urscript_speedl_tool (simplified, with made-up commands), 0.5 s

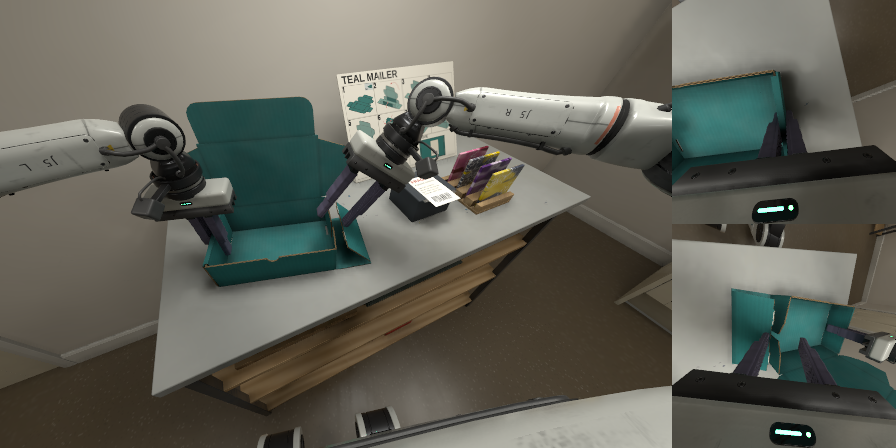R -1 329 346, -57 82 -9, -80 -58 -14, 55. L -250 391 305, 0 100 1, -98 0 -17, 9. Base. Head -10 46. Camera 420, 0 72 70, 100 0 0

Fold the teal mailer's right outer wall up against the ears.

right: speedl(in_tool([0.001, -0.084, -0.020, -0.21, -0.01, 0.01]), a=5)
right: rq_move(16)
left: speedl(in_tool([0.000, 0.000, 0.000, 0.00, 0.00, 0.00]), a=5)
left: rq_move(254)
set_base([0.000, 0.000, 0.000])
set_head([0.00, 0.00])
